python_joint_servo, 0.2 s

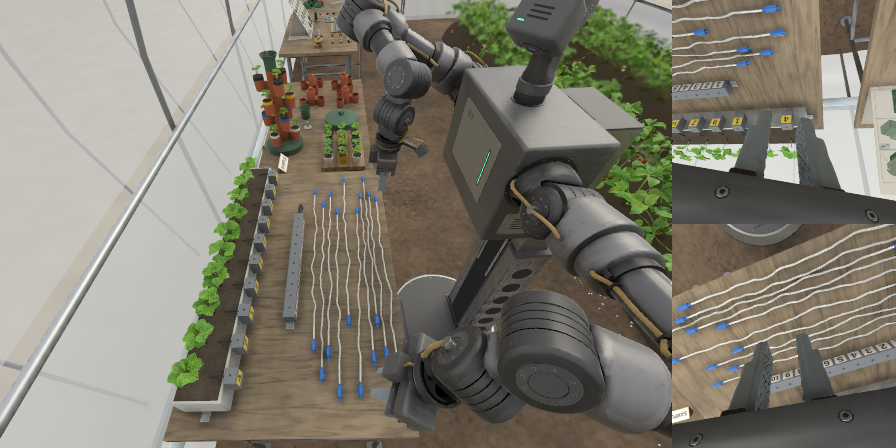R joints 122 2 -95 128 -69 20 -133, 348 -24 310, 6 -1 -100, 15 99 0, 23. L joints 14 101 3 123 -72 14 103, 416 496 337, 41 -18 -90, 41 91 1, 23. Torso joints 779. Base. Camera 474 627 884, 1 -66 -75, -100 3 -4
right.servo_j([2.134, 0.038, -1.661, 2.231, -1.204, 0.356, -2.323])
right.gripper.move(0.023)
left.servo_j([0.248, 1.765, 0.058, 2.140, -1.259, 0.241, 1.803])
left.gripper.move(0.023)
torso.move(0.779)
base.move(0.000, 0.000, 0.000)

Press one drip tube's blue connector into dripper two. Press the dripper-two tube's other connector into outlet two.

right.servo_j([2.124, 0.057, -1.680, 2.244, -1.211, 0.331, -2.311])
left.servo_j([0.579, 1.732, -0.237, 2.159, -1.235, 0.215, 1.700])
